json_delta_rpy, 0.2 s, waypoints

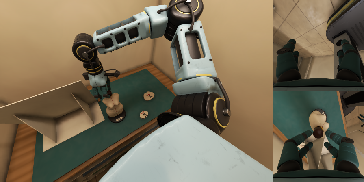R 417 -148 1124, 0 0 -100, -76 65 0, 33, tips 19 -25 131, 19 25 131, -19 24 131, -19 -24 131. L -79 289 505, -42 -12 -90, 62 -76 -19, 112, tips 19 66 131, 19 -66 131, -19 -66 131, -19 66 131. Base. Head -46 50. Camera 105 -55 1479, 44 -46 -77, -72 -70 0

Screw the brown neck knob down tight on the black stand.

{"right": {"position": {"x": -11.4, "y": 4.6, "z": -0.5}, "rotation": {"roll": 0.0, "pitch": 0.1, "yaw": 39.0}, "grip": 0.29, "thumb": {"thumb_x": 0.1, "thumb_y": 0.2, "thumb_z": 0.0}, "index": {"index_x": 0.0, "index_y": -0.3, "index_z": -0.1}, "middle": {"middle_x": 0.0, "middle_y": -0.1, "middle_z": 0.0}, "ring": {"ring_x": 0.0, "ring_y": -0.5, "ring_z": 0.1}}, "left": {"position": {"x": 0.0, "y": 0.1, "z": -0.1}}}
